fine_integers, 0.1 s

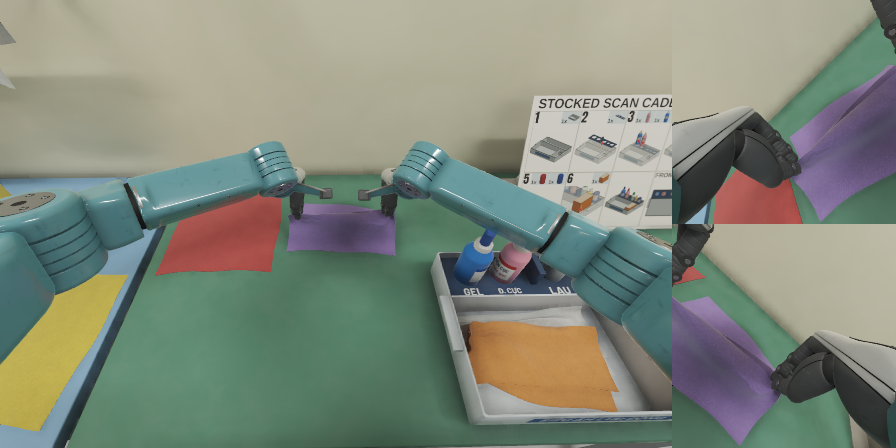R 612 -116 79, 0 0 -100, 100 0 0, 0, tips 15 41 123, 22 49 125, 4 52 123. L 621 86 75, 0 0 -100, -100 -1 0, 0, tips 16 -28 124, 20 -41 122, 6 -42 123. Base. Head 0 49. Camera 134 0 577, 66 0 -75, 0 -100 0
61224,-11582,7915,22188,22213,-17,0,1546,4083,12308,2211,4935,12539,406,5182,12310,62061,8562,7496,-22253,22140,-25,0,1620,-2811,12376,2043,-4094,12210,552,-4217,12270,0,0,0,-5,8513

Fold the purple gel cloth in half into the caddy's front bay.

60722,-11583,10615,22203,22199,-38,0,1964,7002,10815,1827,2654,11337,463,4492,11949,61661,8563,10196,-22222,22170,-20,0,1896,-5926,11149,1770,-2635,11335,475,-3615,11894,-2,-1,0,-35,8507
